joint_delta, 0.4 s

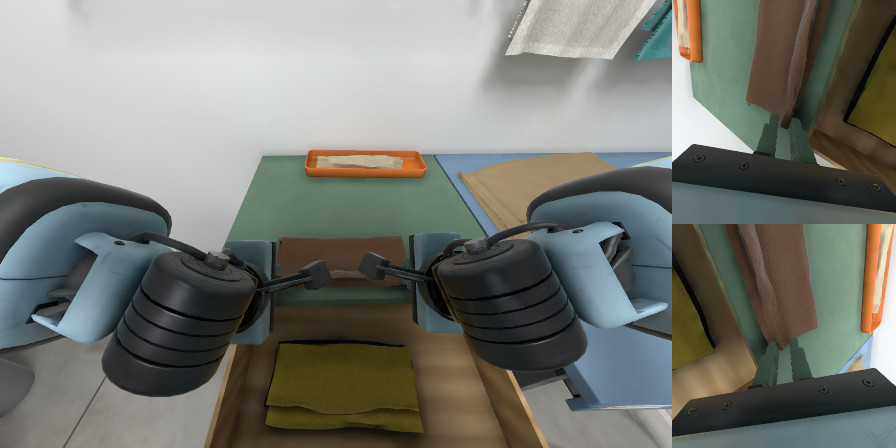R joints 148 34 -109 143 60 -85 22, 447 -123 838, 62 0 -79, 79 1 62, 17. L joints 144 30 -104 142 60 -89 25, 436 101 837, 62 -1 -78, -78 0 -62, 17. Torso joints 255. Base. Head 0 45. Camera 241 0 1157, 71 0 -71, 0 -100 0

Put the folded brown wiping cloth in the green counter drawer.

R521515539481614518448500 L524515540481613523456500 B500500500 E500499
